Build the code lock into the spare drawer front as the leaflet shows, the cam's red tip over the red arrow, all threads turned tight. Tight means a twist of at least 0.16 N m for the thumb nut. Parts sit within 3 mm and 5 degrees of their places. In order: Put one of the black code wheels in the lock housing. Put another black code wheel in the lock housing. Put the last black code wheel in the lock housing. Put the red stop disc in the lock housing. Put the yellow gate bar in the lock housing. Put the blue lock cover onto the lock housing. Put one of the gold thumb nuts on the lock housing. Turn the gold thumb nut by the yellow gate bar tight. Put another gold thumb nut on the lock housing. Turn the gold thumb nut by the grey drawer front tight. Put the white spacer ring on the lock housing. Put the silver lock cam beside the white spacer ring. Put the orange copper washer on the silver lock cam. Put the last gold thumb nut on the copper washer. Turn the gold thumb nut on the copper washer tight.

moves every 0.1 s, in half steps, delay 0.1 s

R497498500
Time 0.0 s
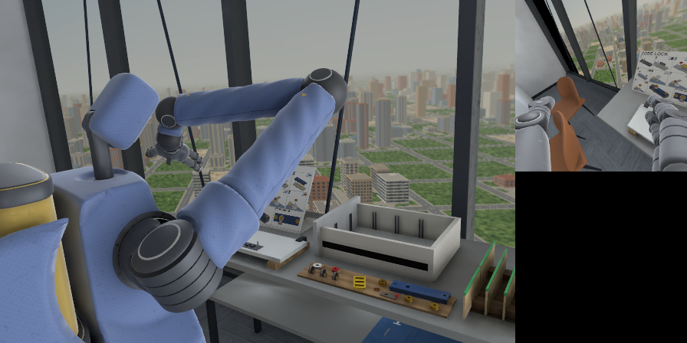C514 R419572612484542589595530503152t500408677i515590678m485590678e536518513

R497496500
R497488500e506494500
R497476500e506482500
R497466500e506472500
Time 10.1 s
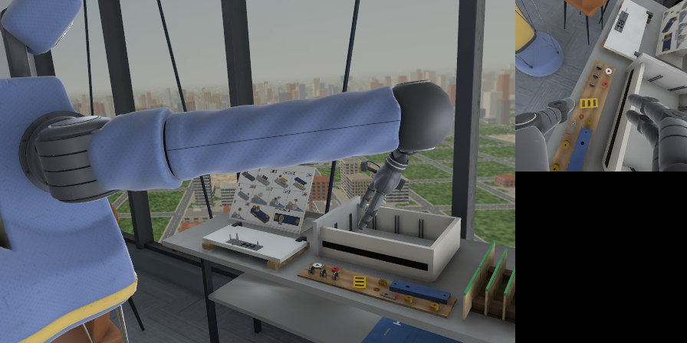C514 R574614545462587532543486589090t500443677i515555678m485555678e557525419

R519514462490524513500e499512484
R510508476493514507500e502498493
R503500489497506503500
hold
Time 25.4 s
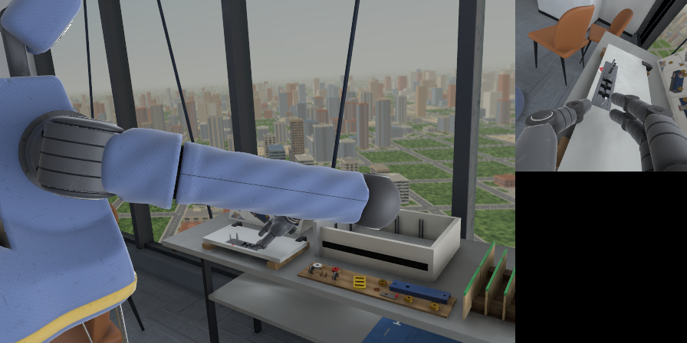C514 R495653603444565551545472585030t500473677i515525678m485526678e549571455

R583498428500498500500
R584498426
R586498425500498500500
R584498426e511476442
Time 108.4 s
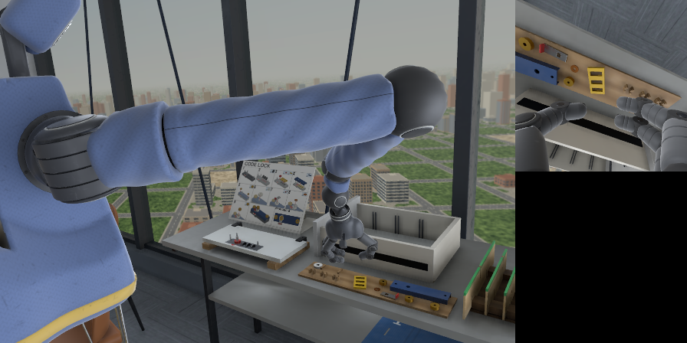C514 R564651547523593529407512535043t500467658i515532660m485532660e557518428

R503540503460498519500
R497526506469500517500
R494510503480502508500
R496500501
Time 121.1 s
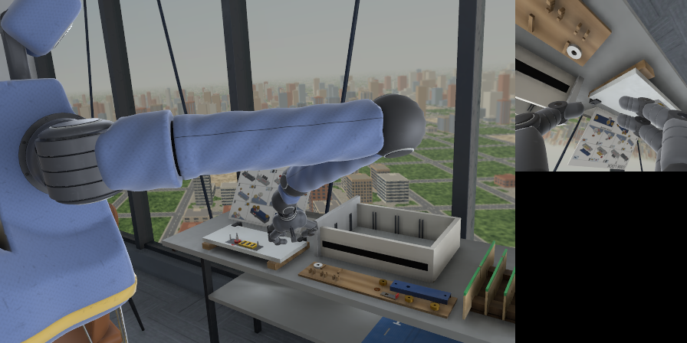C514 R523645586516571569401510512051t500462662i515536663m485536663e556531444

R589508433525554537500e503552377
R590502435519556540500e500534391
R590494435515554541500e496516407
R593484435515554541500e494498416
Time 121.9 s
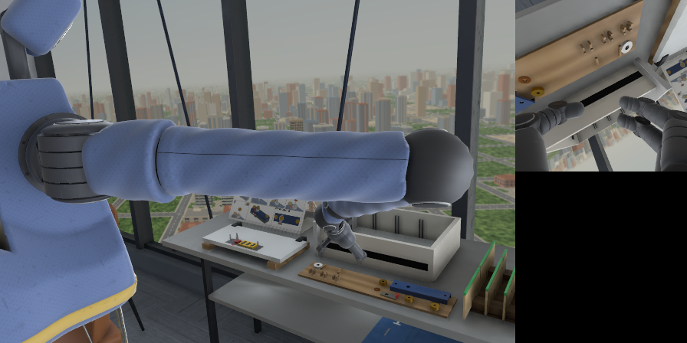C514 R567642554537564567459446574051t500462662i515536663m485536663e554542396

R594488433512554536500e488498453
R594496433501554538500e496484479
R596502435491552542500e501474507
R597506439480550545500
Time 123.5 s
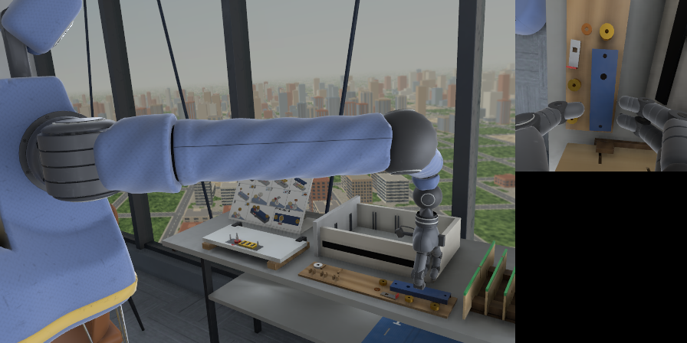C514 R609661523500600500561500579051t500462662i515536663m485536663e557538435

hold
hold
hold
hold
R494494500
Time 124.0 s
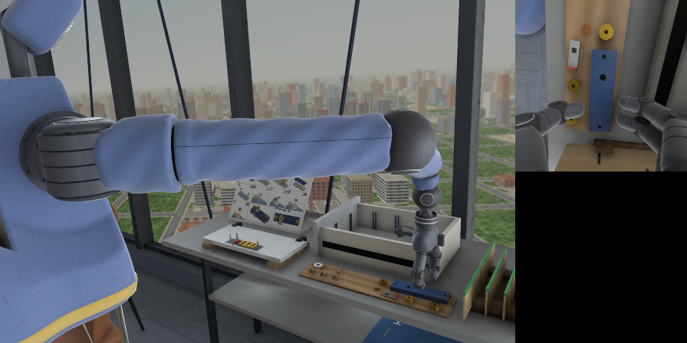C514 R609661523500600500561500579051t500462662i515536663m485536663e557538435

hold
R497496500
hold
hold
R497504503
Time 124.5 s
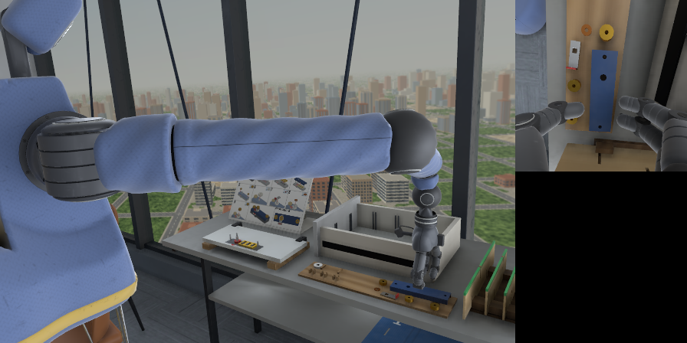C514 R609661523500600500561500579051t500462662i515536663m485536663e557538435

R497514503
R497522503
R497526503501502499500
R496526501
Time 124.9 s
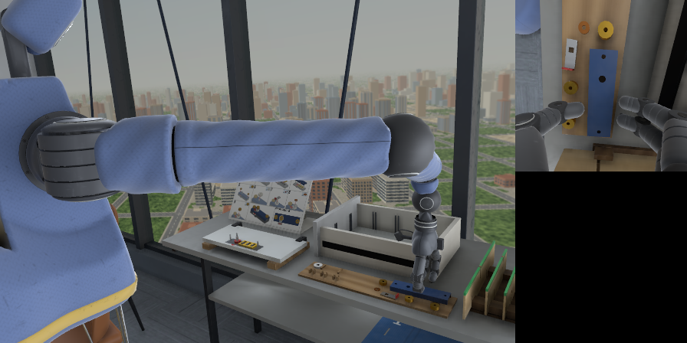C514 R609666524500600500561500579051t500462662i515536663m485536663e557541437

R497524500
R497516500
R496510499
R497504500
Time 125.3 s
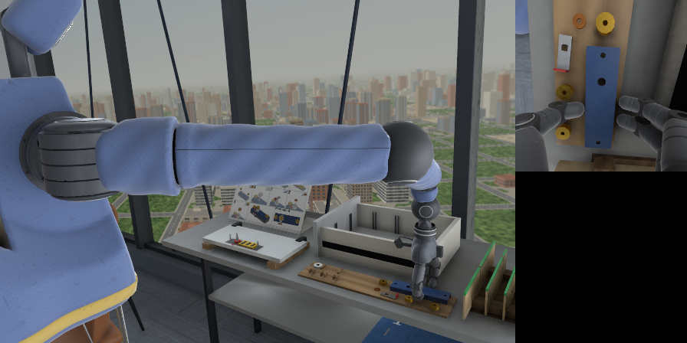C514 R609670524500600501562500579051t500462662i515536663m485536663e557543437

R497500500
hold
hold
Rt500505497i500495497m500495497
hold
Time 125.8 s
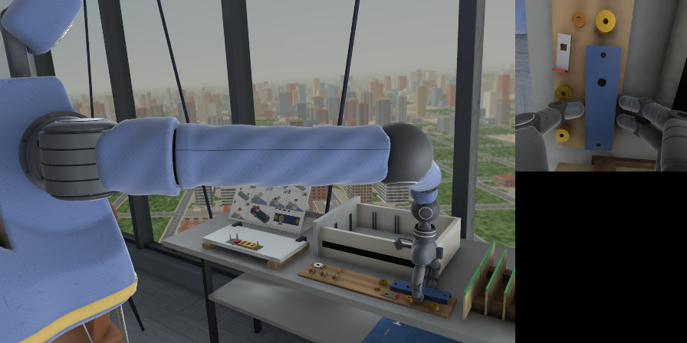C514 R609671524500600501562499579051t500462662i515536663m485536663e557544437

hold
Rt500498500i500496499m500499499
Rt500498501i500498499m500499499
Rt500502500i500496499m500496499
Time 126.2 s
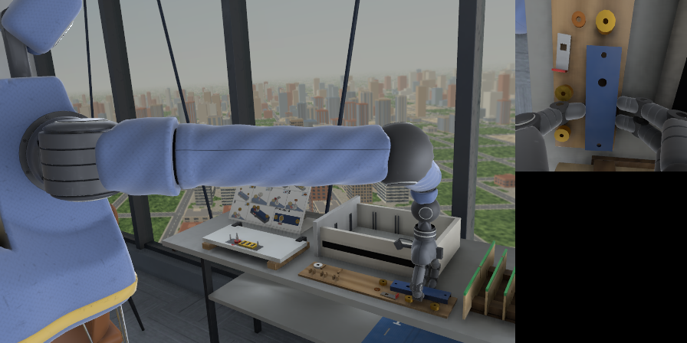C514 R609671524500600501562499579045t500465660i515531660m485532660e557544437

Rt500507498i500494497m500494498
Rt500508498i500494498m500493498
Rt500508497i500493498m500493498
Rt500509495i500492498m500492498
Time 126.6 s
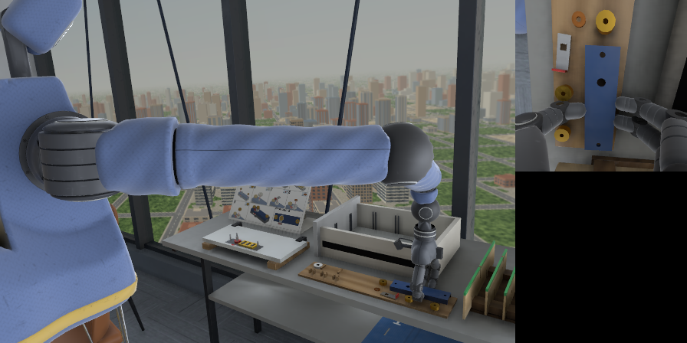C514 R609671524500600501562499579041t500466660i515530659m485530659e557544437

hold
Rt500509496i500492498m500492498
hold
hold
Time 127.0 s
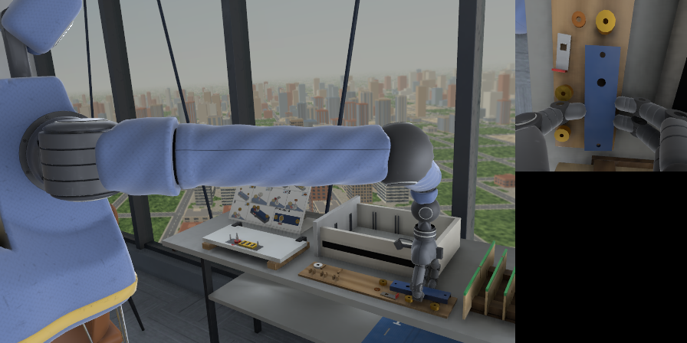C514 R609671524500600501562499579041t500466659i515529660m485530659e557544437

R497492500
R497486500
R497482500
R494454500503500494500e503478483
R492410500512500486500e508458436
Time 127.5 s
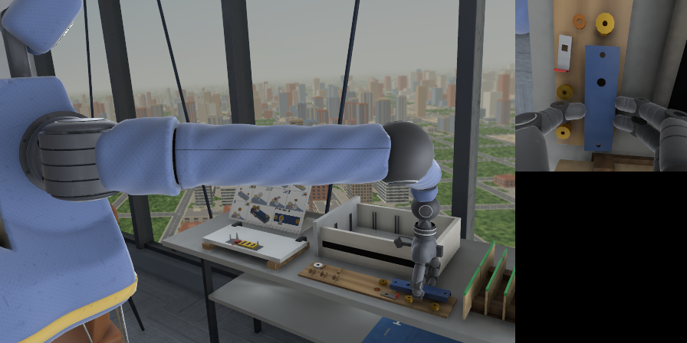C514 R609668524501600501562499579041t500466659i515529660m485530660e557541434

R474390514523500478500e507456401
R444406535531500472500e501476395
R421436554537500472500e496500404
R411460567543498472500
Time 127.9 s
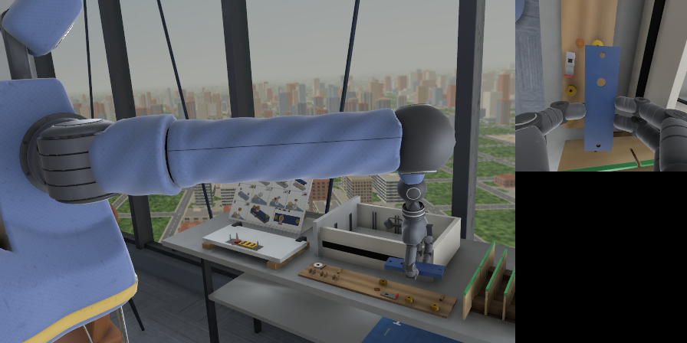C514 R604650528516598515560478577041t500466659i515529660m485530660e557534417

R407474571547498474500e490538421
R404478571550498477500e488544431
R403480569550496482500e488550442
R406482569545496489500e491552462
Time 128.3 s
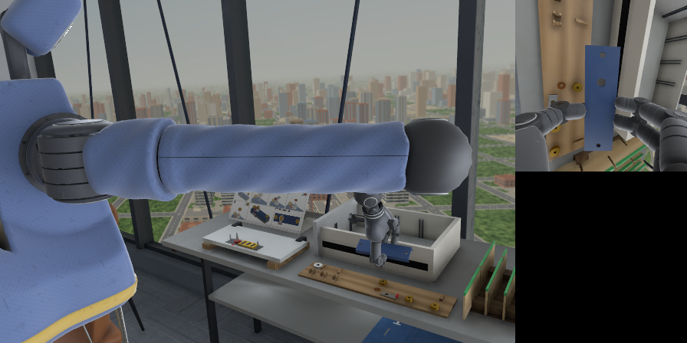C514 R585643544535582545551443565041t500466659i515529660m485530660e556539401

R407486571535494496500e496546490
R407494574525494503500e501540516
R408500575517494509500e504532541
R408502575511492511500e505524554
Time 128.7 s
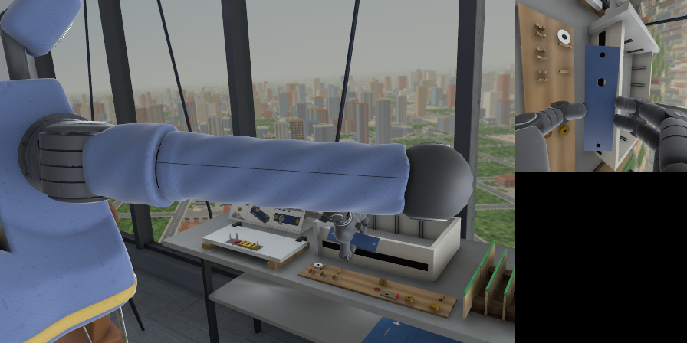C514 R566639560536567565547427549041t500466659i515529660m485530660e555548400

R410500574508492511500e505518562
R410500571507494513500e502524565
R410500571505494514500e500522569
R410500574504494513500e499520576
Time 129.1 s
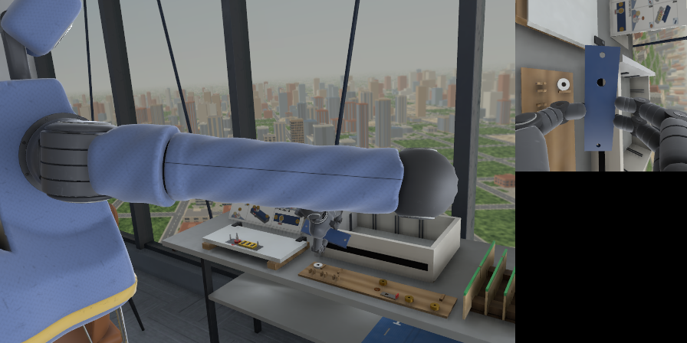C514 R544640579526565571552428546041t500466659i515529660m485530660e556553418

R410498574503496511500e497518581
R411498572498496513500e495516586
R411498572488494514500e491500606
R411500572477496514500e487480633
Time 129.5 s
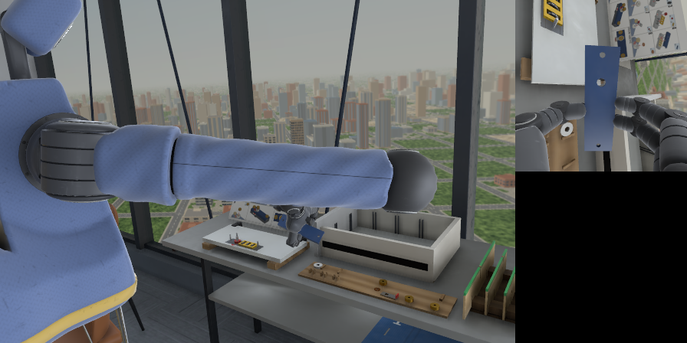C514 R527641593519566573556432547041t500466659i515529660m485530660e556555433

R418502571469498514500e475478650
R424506565463498514500e464484652
R430506560460498511500e453472658
R434506556460500508500
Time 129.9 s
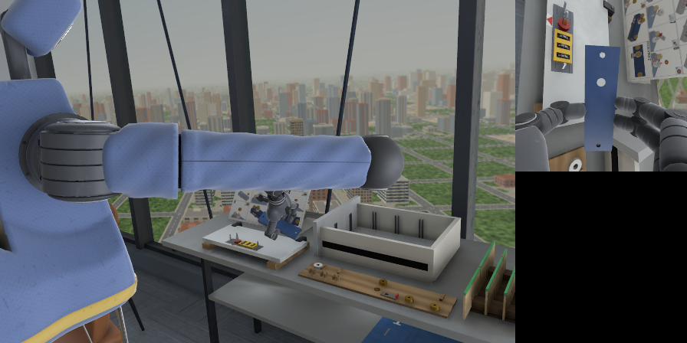C514 R510643608509581558562450561041t500466659i515529660m485530660e551552463

R438508554462500507500t500508498i500491497m500491497
R440510553463500505500
R443512550463500502500e416478640
R444514549465500501500e408478635
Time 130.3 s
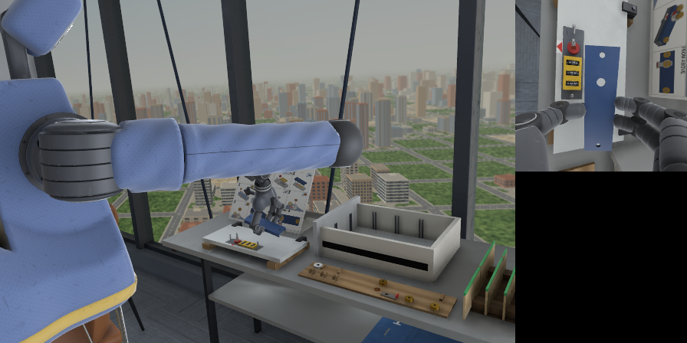C514 R496645620502594533564473572041t500466659i515529660m485529660e538546495

R446512547467500501500e401488627
R457514536467500501500e399480615
R473516524470502501500e404470602
R486508514482502498500e433480568
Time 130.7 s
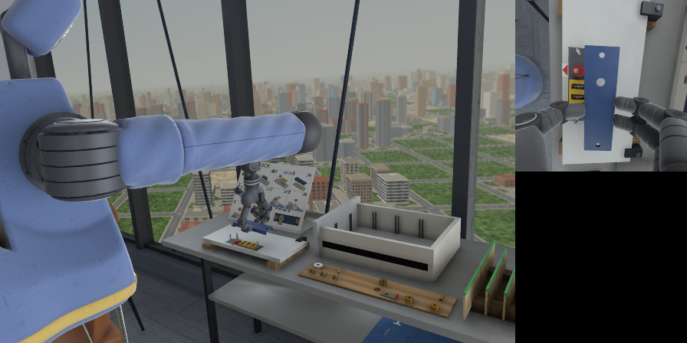C514 R485649629500600508564494576041t500465660i515528660m485529659e518542522

R496500504493500498500
R500498497
hold
hold
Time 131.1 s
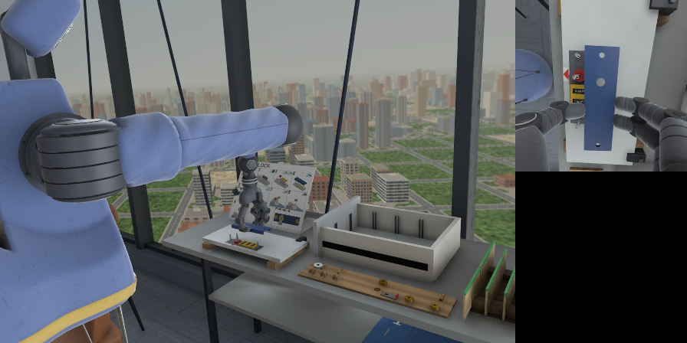C514 R484651631500600499565501576041t500465660i515528660m485529659e510538530

hold
hold
hold
R497498500
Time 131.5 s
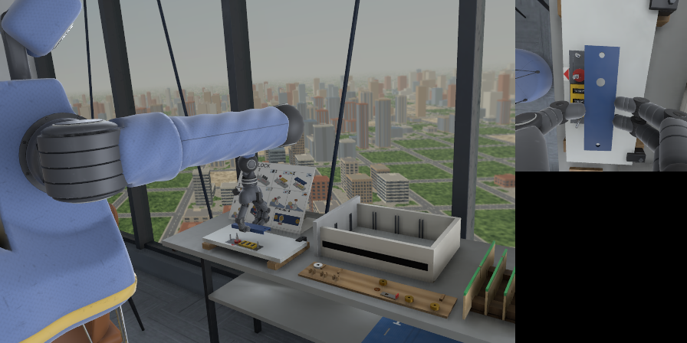C514 R484651631500600500565500576041t500465660i515528660m485529659e510538530

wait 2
R493498493e499494501
R485496484e506488494
R473494473503502500500e514478486
R465494461
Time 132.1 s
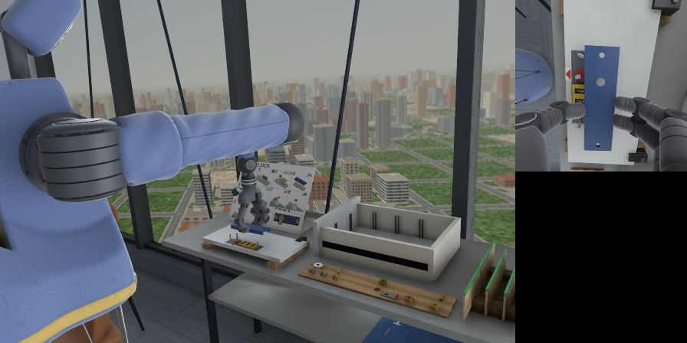C514 R483651629500600500565500576041t500465660i515528660m485529659e511537529

R469490468501502501500e513470490
R478500477
R489496491501500501500
hold
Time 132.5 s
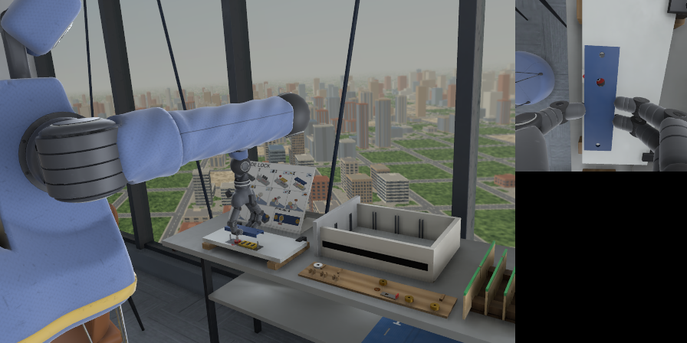C514 R477650623500600501566499575041t500465660i515528660m485529659e514531526

Re497494503
hold
hold
hold
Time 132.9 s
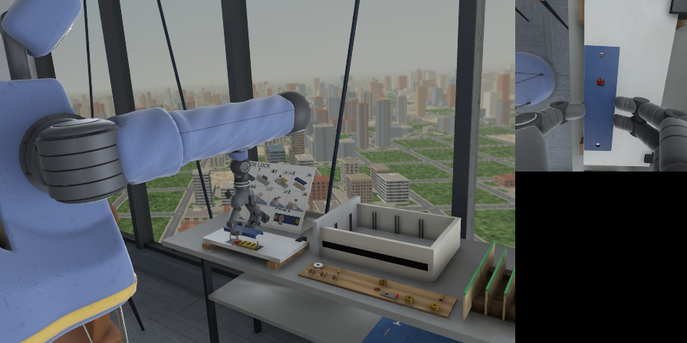C514 R476650623499600502566499575041t500465660i515528660m485529659e514530526

hold
R500500500t500510496i500493498m500493498
R500504500
R497506500
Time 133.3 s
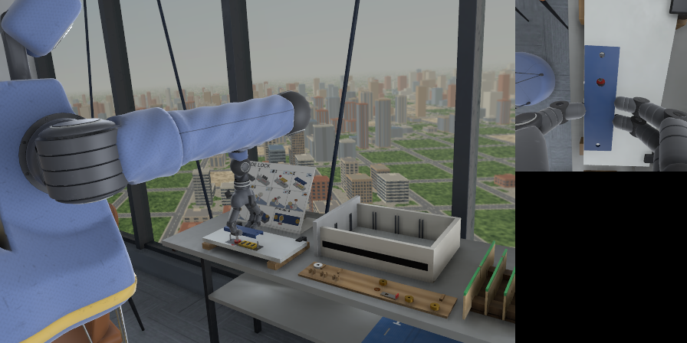C514 R477651623499600502566499575041t500466659i515529660m485529660e515530526

R497508500
R497508500
R497508500
R496508499
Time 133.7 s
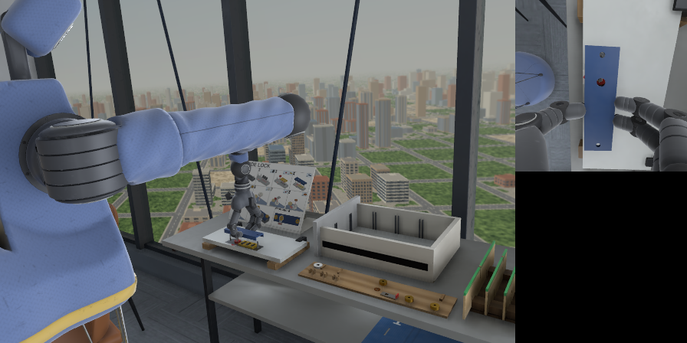C514 R477653623499600502566499575041t500466659i515529660m485529660e514532526

R496508499
R497508500
R497508500
R499508499
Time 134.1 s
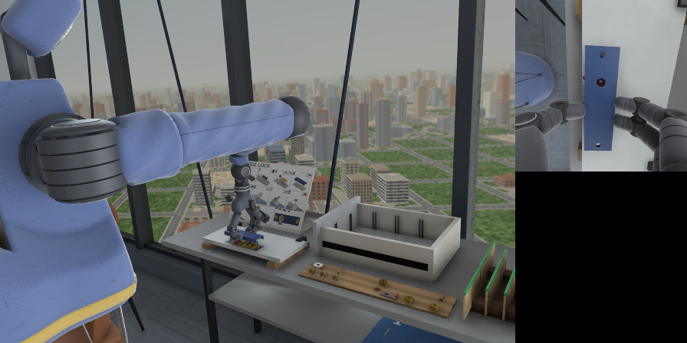C514 R477655623499600502566499575041t500466659i515529660m485529660e514534526

R499508499
R497508500
R497506500
R497506500
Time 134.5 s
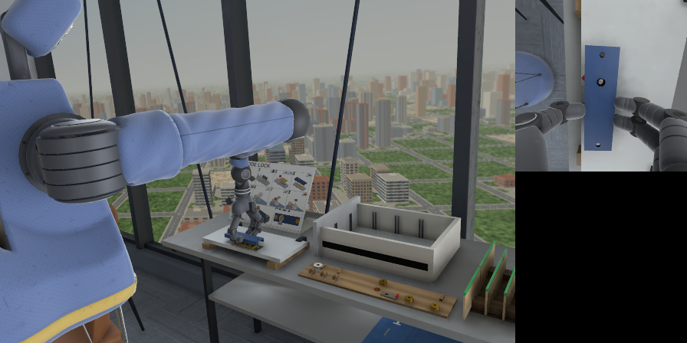C514 R477658623499600502566499575041t500466659i515529660m485529660e514535526

R497508500
R497508500
R499508501
R499508501
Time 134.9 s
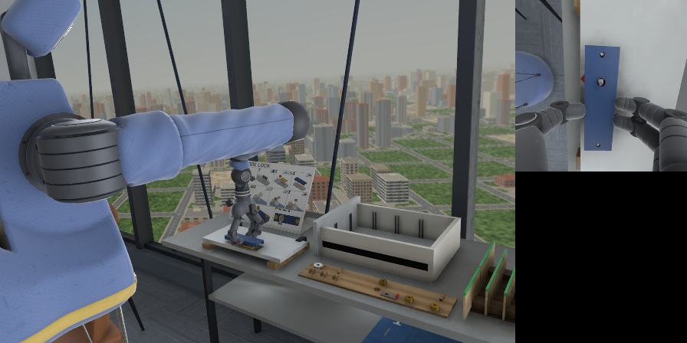C514 R477660623499600502566499575041t500466659i515529660m485529660e514536527

R497508500
R497508500
R497508500
R497506500
